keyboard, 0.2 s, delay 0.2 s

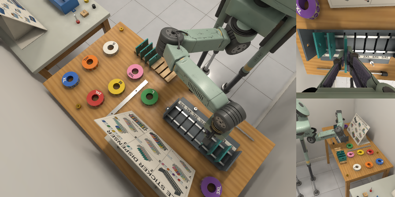R 241 786 118, 4 100 -7, -72 8 69, 5. Base. Camera 904, -3 94 34, 100 3 0

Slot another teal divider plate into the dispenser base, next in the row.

> f5 s1 x5
